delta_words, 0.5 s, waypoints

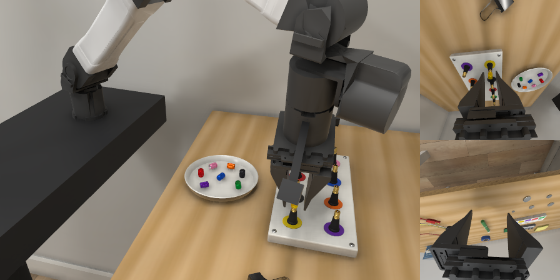R -196 317 3, 42 91 0, 41 -19 89, 75. L 117 333 405, 6 97 24, -97 0 26, 24. Camera 392, 0 50 86, 100 1 0

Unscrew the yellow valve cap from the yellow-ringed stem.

R right 0 L left 3 up 2 away 2 cw 60
